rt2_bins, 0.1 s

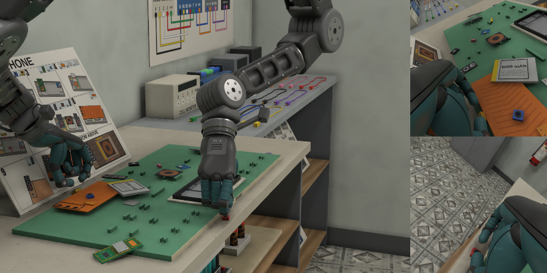R 38 11 12, -5 -1 -100, -23 97 0, 8, tips 18 31 106, 18 63 108, 6 44 74, -10 40 66. L 347 21 28, -23 2 -97, 8 100 0, 9, tips 18 -30 106, 18 -64 108, 6 -44 74, -10 -40 66. Base. Camera -336 1023 419, 37 -90 -24, -93 -38 -1

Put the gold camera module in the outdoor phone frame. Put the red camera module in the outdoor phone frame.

0 128 128 125 128 128 128 234 128 128 128 128 128 128 128 128 128 128 128 128 128 128 126 128 128 128 231 128 128 128 128 128 128 128 128 128 128 128 128 128 128 128
